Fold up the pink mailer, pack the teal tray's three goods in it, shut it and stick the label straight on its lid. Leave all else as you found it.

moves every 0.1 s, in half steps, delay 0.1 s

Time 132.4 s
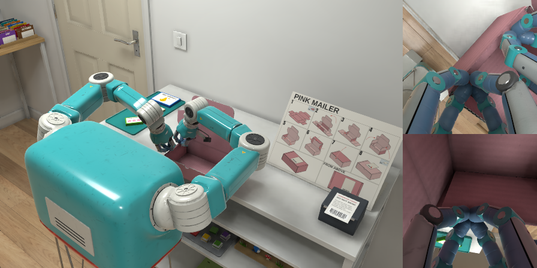C534 R485719563473590533405481474004t500491622i507500621m500509622r493500622e541674487 L472715550522591534548459577005t500510623i510500623m500492621r490500623e409670584

R541440447501500506500t500501500i499500500m500498499r501500499 L509496502494488501500m500495501
R550462439502498508500t500497501i504500501m500503500r496500500 L522498505486476503500t500504500i504500500m500495500r496500500
R553474437502498510500t500495501i507500501m500505501r493500501 L530498505482470504500t500503500i504500500m500496500r496500500
R551474437504500509500t500495501i507500501m500506501r493500501 L528498506482468504500t500503500i504500500m500496500r496500500
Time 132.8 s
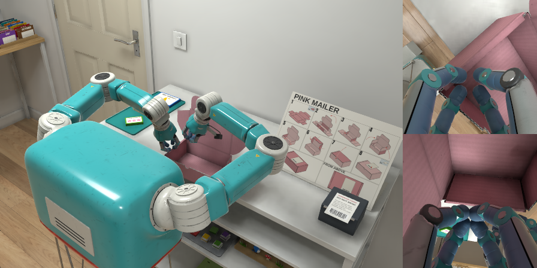C534 R495708552469589535406478473007t500489622i509500622m500510622r491500622e552669477 L475714551516594530539466586016t500515623i514500623m500486623r486500623e411670583

R546476442504500509500t500495501i507500501m500506501r493500501 L528496508482468502500t500504500i504500500m500496500r496500500
R545482447502498510500t500496500 L528496508482466502500t500504500i504500500m500496500r496500500
R543486453502498510500t500495500i506500500m500505500r495500500 L528498508480466504500t500504500i505500500m500495500r495500500
R542488458502500510500i504500500 L530498507480468504500t500504500
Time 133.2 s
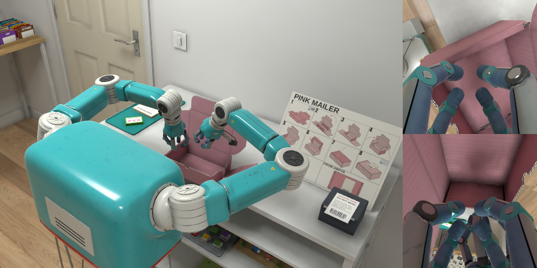C534 R506703539463585537408472472019t500483623i516500623m500516623r484500623e563670462 L482714553508598519516480597025t500519623i519500623m500481623r481500623e416671581

R538488461502500508500t500495500i506500500m500506500r494500500 L528498508482468504500t500504500i505500500m500495500r495500500
R538490459504498507500i504500500r496500500 L528502508482466504500t500504500r496500500
R538492461504498509500t500495500i506500500m500506500r494500500 L526516506482468502500t500504500i505500500m500495500r496500500
R539490462502500510500i504500500 L522534507484472502500r497500500
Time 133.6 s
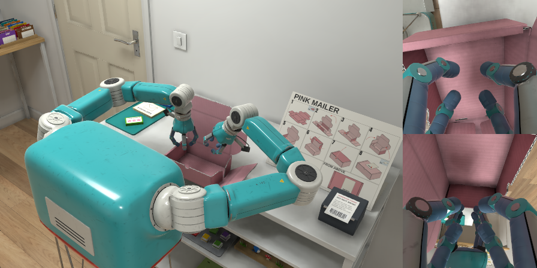C534 R514701530457581539410466471030t500478623i522500623m500522623r478500623e569672449 L488715555501600506491494599035t500524623i524500623m500476623r476500623e421673579

R537490463502500510500t500495500i506500500m500506500r494500500 L513554503
R537492463504498509500i504500500m500504500 L504570499498496500500
R539494462504498509500t500494500i505500500m500505500r494500500 L500570498
R539496464502500510500t500496500i504500500m500504500r496500500 L498558498
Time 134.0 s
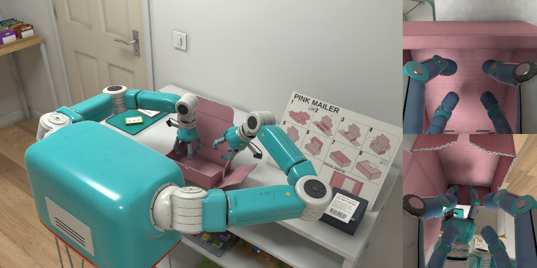C534 R523699523451577541413461470041t500473623i527500623m500527623r473500623e572674436 L491728555500600500481500598040t500526623i527500623m500473623r474500623e422680578

R540496466502500510500t500495500i506500500m500506500r495500500 L498544498
R541498466502500510500i504500500m500504500r496500500 L500532498
R544502467504500507500t500495500i506500500m500506500r494500500 L500516498
R542506470504498507500i504500500m500504500r496500500
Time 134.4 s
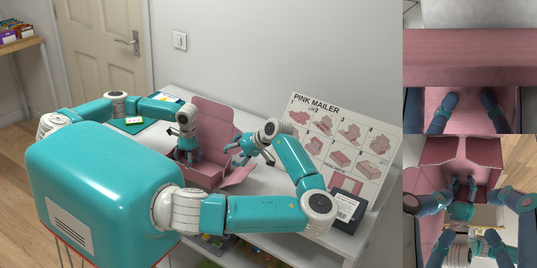C534 R532699515445572543416455469052t500467623i533500623m500533623r467500623e573675424 L491736555500600501481499598040t500526623i527500623m500473623r474500623e421686577

R543514472502498510500t500495500i505500500m500505500r495500500 L500510498
R541520474502500510500 Lm500500501
R540528477504500509500t500494500i506500500m500506500r494500500 Li499500501
R538536477504500509500t500496500i504500500m500504500r496500500
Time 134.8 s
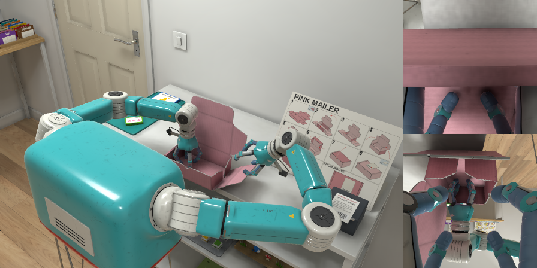C534 R541702509440567544420450467063t500462623i538500623m500538623r462500623e573678415 L491736555500600501481499598040t500526623i527500622m500473623r474500623e421686577

R536546477502500510500t500494500i506500500m500506500r494500500 Lt500501501
R534550480502498508500t500497500i504500500m500504500r496500500
R533552482502498508500t500495500i506500500m500506500r494500500 Li499500501
R531552483502500510500i504500500m500504500r496500500
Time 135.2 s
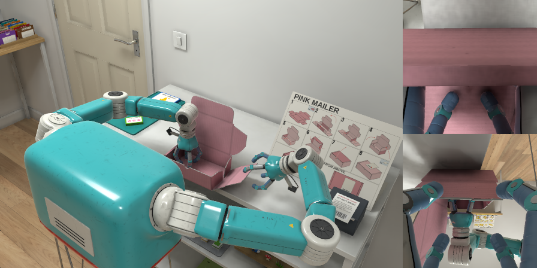C534 R549713504435562545424445465074t500456623i544500623m500544623r456500623e571683410 L491736555500600501481499598039t500526623i527500623m500473623r474500623e421686577

R527546484504500507500t500495500i505500500m500505500r495500500
R522536487503500505500t500497500
R513520493
hold
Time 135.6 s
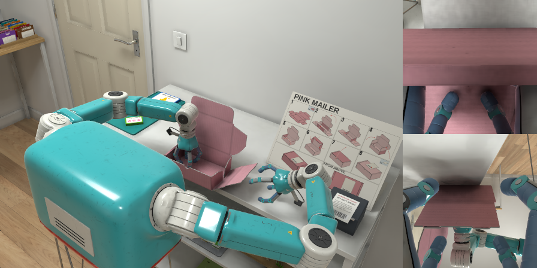C534 R554722501432557546427442464084t500451623i549500623m500549623r451500623e570689408 L491736555500600501481499598039t500526623i527500623m500473623r474500623e421686577

Lt500502500i499500501
Lm500501500
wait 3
R500498502
hold
hold
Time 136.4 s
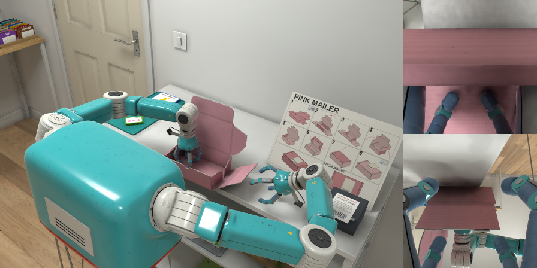C534 R555722501432557546427442464084t500451623i549500623m500549623r451500623e570689408 L491736555500600500482499598040t500527623i527500623m500474623r474500623e421686577

hold
R503506497484500477500 Lt500500501
R505516497467500454500
R498516500461500445500 L498510498
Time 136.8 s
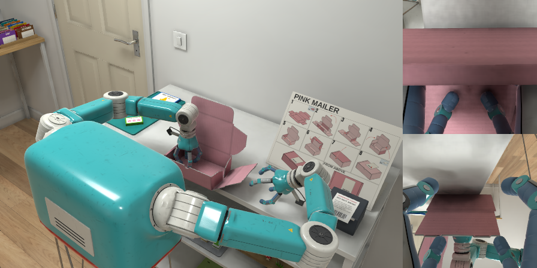C534 R555724501440568541420448468084t500451623i549500623m500549623r451500623e570687408 L491736555500600501482499598040t500527623i527500623m500474623r474500623e421686577

R488516509463500445500
R467508526471500455500 Lm500499500
R446496543481502471500t500499500i501500500m500501500r499500500
R445478547503502505500
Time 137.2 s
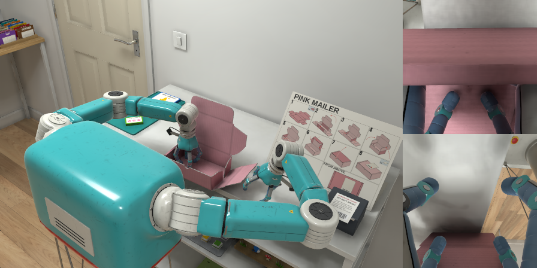C534 R551728504469593521406474478085t500451623i549500623m500549623r451500623e573679419 L491736555500600501481499598040t500527624i527500623m500474623r474500623e421686577

R451464546525500537500t500498500i502500500m500502500r498500500
R453460546534498550500
R451462548534498550500
R447478547528500543500 Lt500500499
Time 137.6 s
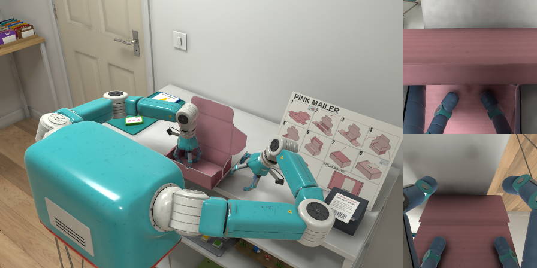C534 R539720515447577535415455472088t500449623i551500623m500551623r450500623e572683425 L491736555500600501481499598040t500527624i527500623m500473623r474500623e421686577

R444494542524502533500t500501500i499500500m500499500r501500500
R443504540515500521500t500505500i493500500m500493500r507500500
R445512537506500509500t500510499i486500499m500487499r514500499
R454516531493500489500t500517498i477500497m500477497r523500497
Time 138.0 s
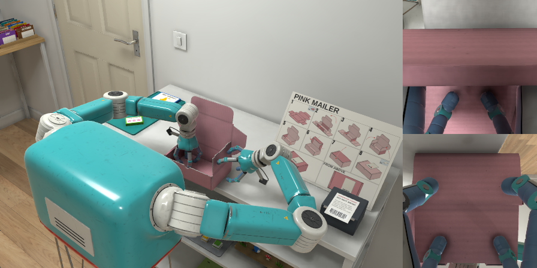C534 R527719525432558545427442464081t500452623i547500623m500547623r453500623e570694428 L491736555500600501481499598040t500527623i526500623m500473623r474500623e421686577

R462516523481500471500t500518497i477500495m500476495r523500495
R473516518475502463500t500495501i507500501m500505501r492500501
R482516512472502459500t500492502i512500503m500511503r486500503 Li500500501
R484516510475502463500i515500503m500516503r482500503
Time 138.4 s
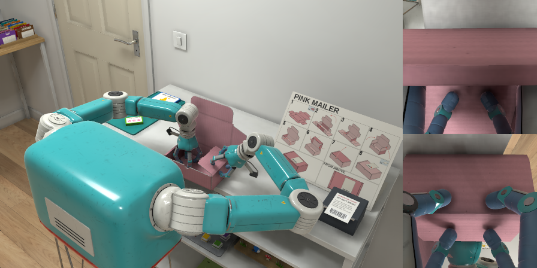C534 R520723529446576536416454472058t500462623i534500622m500534621r466500622e570689439 L490736555500600501481499598040t500527623i526500623m500474623r474500623e421686577

R491512506480502466500t500501500i505500501m500508502r497500501
R496510501483502471500i500500501r503500500
R498510500484502473500t500504500i496500500m500498500
R500510500486502474500i495500500m500496500r505500500
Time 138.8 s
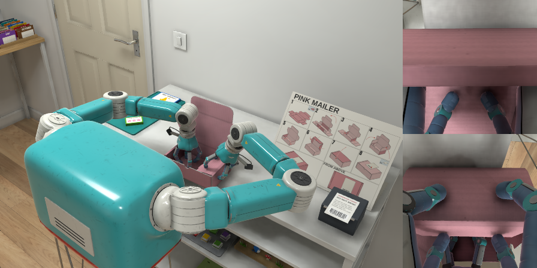C534 R519726530467591524407472478072t500460623i542500624m500545624r457500624e568681451 L490736555500600501481499598040t500527623i526500623m500474623r474500623e421686577

R500510500488502474500t500505500i495500499m500492499r505500499
R498514498487502468500i494500500m500490500r505500500 Li501500502r500500501
R497518497488502466500t500505500i494500500m500488500r501500500 Lm500500501
R497520495495502468500i495500500m500493500r499500500
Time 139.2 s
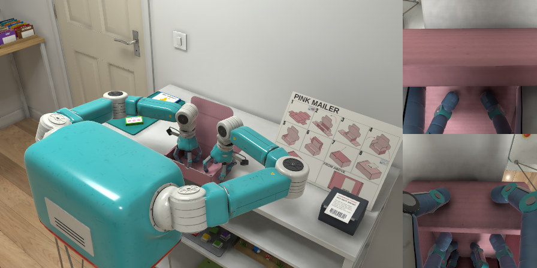C534 R519729529488598515402491481062t500465623i536500623m500540624r462500623e564676460 L490736555500600501481499598040t500527623i526500623m500473623r474500623e421686577

R498518492500502473500t500505499i492500498m500493498r509500498
R498510490502500481500t500504499m500494498r510500498
R498504492503500487500
R501502496503500493500t500502499m500497499 Li502500501r499500500
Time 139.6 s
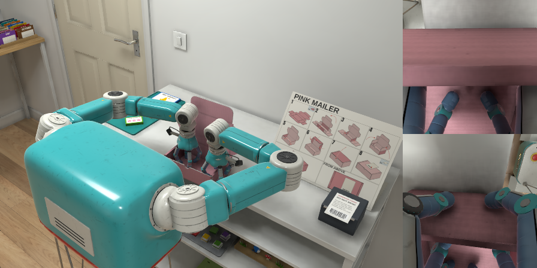C534 R518732528506599515402508482049t500471622i528500622m500533622r469500622e562674465 L490736555500600500482500598040t500527623i526500623m500474624r474500623e421686577

Lm500500499
Rm500499500
hold
hold
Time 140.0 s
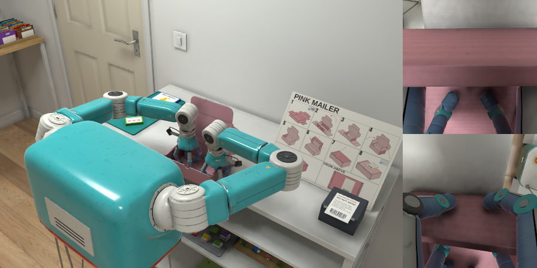C534 R519732528507598516402510482047t500472622i528500622m500533622r471500622e562674465 L490736555500600500481500598040t500527623i526500623m500474623r474500623e421686577

R500500498501500496500
R499502494505500493500 Lm500500501
R499502494507500494500 Li502500502
R501502494505500495500
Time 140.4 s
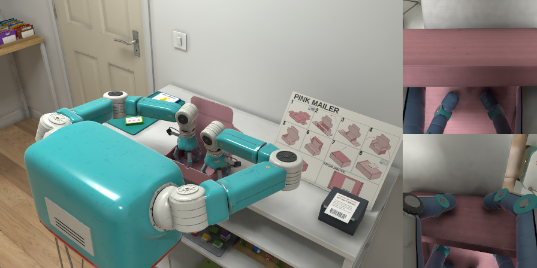C534 R518733527511598518402514483047t500472622i528500622m500533622r471500622e562674465 L490736555500600500481500598040t500527623i526500623m500474623r474500623e421686577

R500500492505500495500t500501500i498500500m500497500r502500500
R500500492505500495500i497500499m500496499r503500499
R501500494505500495500t500502500i496500499m500495499r504500499 Li503500502
R501500494505498495500t500508498i490500497m500489497r510500497
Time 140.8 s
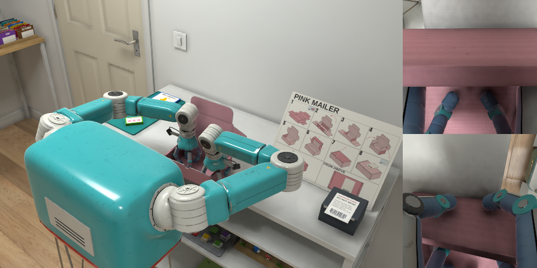C534 R519733526514597522403518484045t500473622i526500621m500532622r473500621e562674464 L490736555500600500482500598040t500527623i526500623m500474623r474500623e421686577

R500502490505498495500t500508498i490500497m500487497r510500497
R502502489505500495500t500507498i491500497m500487496r510500497
Rt500505498i492500497m500487496r509500497
Rt500505498i491500497m500486495r510500496 Lt500500501
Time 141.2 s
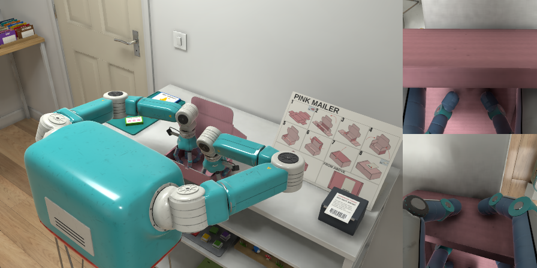C534 R518733525516595526403521485036t500479620i520500620m500529622r477500620e563674463 L491736555500600500482500598040t500527623i526500623m500474623r474500623e421686577

Rt500506498i490500496m500485495r512500496 Li504500502m500499500
Rt500506497i489500495m500484494r513500495
Rt500507497i488500494m500483493r514500494
Rt500508496i487500493m500481492r515500493 L498498500
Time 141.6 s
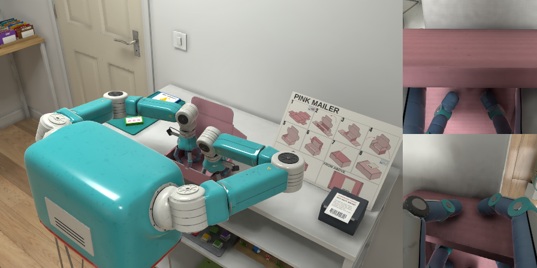C534 R518733525516595526403521485035t500480620i520500620m500529622r477500621e563674463 L491736555500600500481500598040t500526623i526500623m500473623r473500623e421686577

Ri486500493m500480492r516500493 L500476500
R501502496500498498500t500509495i485500492m500479491r517500492 L504456499t500497499i497500499m500504499r504500499
Rt500510495i484500492m500478491r518500491 L506448501t500493497i487500495m500511496r511500496
Ri483500491m500477490r519500491 L509448502t500487495i479500491m500518493r518500493
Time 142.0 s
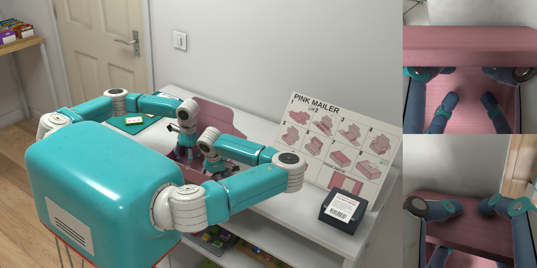C534 R519733525516595526403521485034t500480620i520500620m500528622r477500620e563674463 L491730555500600500481500598037t500525623i526500624m500475623r475500623e422683577

Rt500511494i482500490m500477489r520500490 L511448504t500483492i474500487m500524488r524500488
Rt500512494i481500490m500478489r519500490 L511446504t500502502i505500503m500496503r496500503
Ri481500489r518500490 L511448502t500501502i502500502m500499502r499500502
Rt500511494i481500489m500486493 L519456494499500494500t500507506i510500507m500492507r491500507
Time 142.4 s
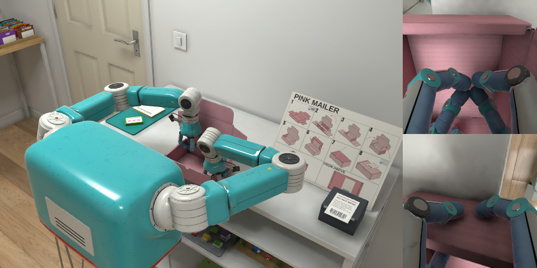C534 R519733525517595526404521484018t500484618i515500618m500516617r485500617e563674463 L494719556500600500481500598014t500515620i511500619m500488619r489500619e424677577

Rt500510497i485500493m500491498r513500495 L533470476497500486500t500500501i499500501m500501501r501500501
Rm500488495r514500494 L545478465496500480500t500491496i487500494m500512494r513500494
Rt500509496i484500492r514500493 L553482461495500477500t500498500i499500500m500501500r501500500
Rt500510495m500487493 L555488463494500475500t500494497i493500496m500508496r508500496
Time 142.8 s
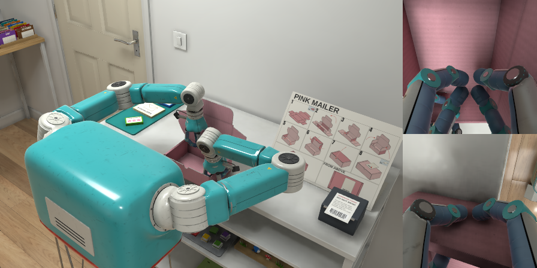C534 R519733525517595526404521484013t500487619i513500618m500514618r487500618e563674463 L502713551511599498482504598008t500512620i508500619m500491619r492500619e428674575

Rt500511493i482500489m500485491r516500490 L555496469495500477500t500503503i505500504m500495504r495500504
Rt500513491i479500486m500482488r519500487 L557504473493500477500t500500503i503500504m500498504r498500504
Rt500512492i481500487m500483489r518500488 L560508474493500477500i503500504r498500504
Rt500509494i484500490m500487492r515500491 L556510477495500477500t500496500i498500501m500502501r502500501
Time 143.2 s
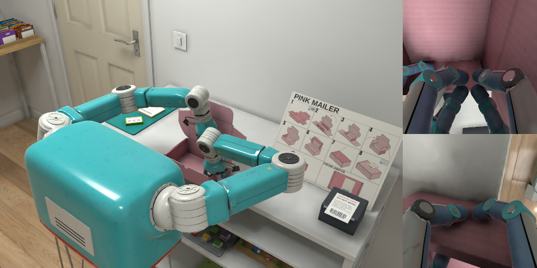C534 R519733525517595526404521484012t500488619i513500618m500514618r487500618e563674463 L516713544529596493483512598012t500513623i512500622m500488623r489500623e432677572

Rt500512493i481500488m500484490r518500489 L550510478495500479500t500496498i496500498m500505498r505500498
Rt500511494i482500489m500485491r516500490 L537506483496500484500t500490495i487500493m500514492r514500492
Rt500512493i481500488m500484490r518500489 L517502492t500498501i498500501m500502501r501500501
Rt500514491i478500485m500481487r521500486 Lt500499500i499500500m500502499r502500499
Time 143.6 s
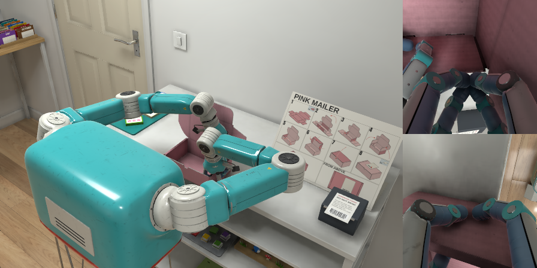C534 R519733525517595526404521484012t500488619i513500618m500514618r487500618e563674463 L526715540541591490485517597002t500508621i507500621m500493621r493500621e436681568

Rt500513491i479500485m500482488r520500486 L498498500i498500499m500503498r503500498
Rt500511494i482500489m500485491r516500490 Lt500499500i500500501m500501500r500500501
Rt500509494i484500490m500487492r515500491 Li500500501m500500501r499500501
Rt500512492i481500487m500484489r518500488
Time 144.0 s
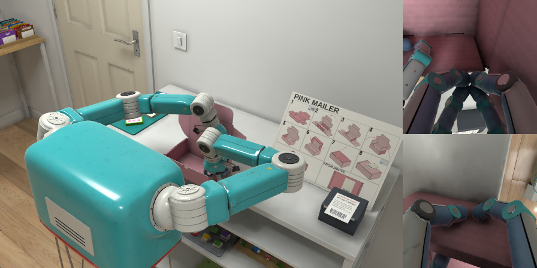C534 R519733525517595526404521484012t500488619i513500618m500514618r487500618e563674463 L526715540541591490485517597004t500509623i509500623m500491623r492500623e436681568

Rt500515490i477500483m500480486r522500484 L497496497t500499500
Rt500516489i475500481m500478484r524500482 L497494495
hold
Rr523500483
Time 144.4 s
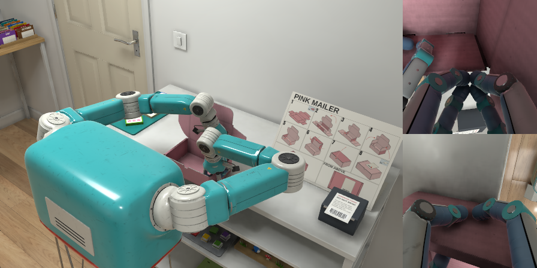C534 R519733525517595526404521484012t500488619i513500618m500514618r487500618e563674463 L526715540541591490485517597005t500509624i509500623m500491624r491500623e436681568

Rt500513492i478500485m500481488r520500486
Rt500516490i475500482m500478485r523500483 L498498500
Rt500516489 L496502499500502498500
L493508495500508498500
L493512495500508500500
